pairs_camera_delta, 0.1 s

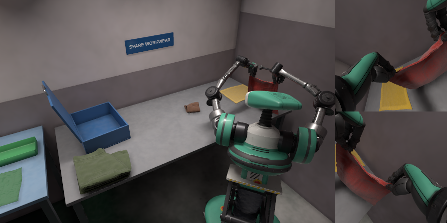R 777 -214 1585, 21 68 70, 57 -67 47, 0, tips 16 39 124, 22 53 126, 5 52 124, -13 47 122, -27 48 109. L 665 -281 1700, 27 71 65, -77 56 -29, 0, tips 14 -45 123, 21 -50 125, 5 -50 125, -12 -47 122, -28 -49 110. Base. Camera 1003, -4 -84 -55

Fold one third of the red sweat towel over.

R: position x=+19 y=-30 z=-6 rotation rx=+1.4 ry=-5.0 rz=-4.8 thumb thumb_x=+4 thumb_y=+32 thumb_z=-16 index index_x=-3 index_y=-20 index_z=-9 middle middle_x=+0 middle_y=-7 middle_z=-3 ring ring_x=+0 ring_y=+1 ring_z=+0 little little_x=+0 little_y=+0 little_z=+0 | L: position x=+5 y=-22 z=-18 rotation rx=+1.2 ry=-4.6 rz=-4.8 thumb thumb_x=+6 thumb_y=-28 thumb_z=-15 index index_x=-1 index_y=+18 index_z=-9 middle middle_x=+0 middle_y=+9 middle_z=-5 ring ring_x=+0 ring_y=+0 ring_z=+0 little little_x=+0 little_y=+0 little_z=+0 | base forward=+0 left=+0 turn_left=+0.0
